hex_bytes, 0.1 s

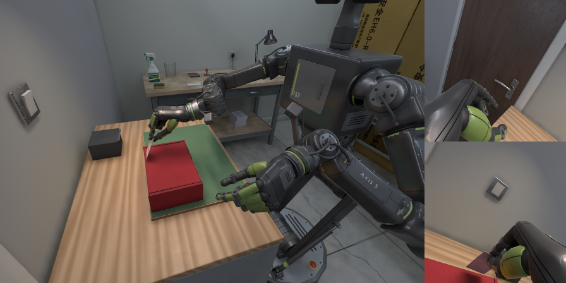R -184 344 552, -58 80 -17, -80 -60 -6, 0, tips 15 41 124, 17 51 126, 6 45 63, -10 42 56, -22 41 51. L 30 301 289, -89 45 13, 23 17 96, 17, tips 15 -25 124, 15 -69 126, 6 -43 74, -10 -40 66, -21 -39 59. Base. Camera 502, 1 54 84, 100 -2 0

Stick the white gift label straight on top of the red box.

8867977C17F27F1836FFF80D7F87FD80080080080080080080280A7F47FB80D801800800800800800800D36800800800800800800800800800800800800800800800800800800
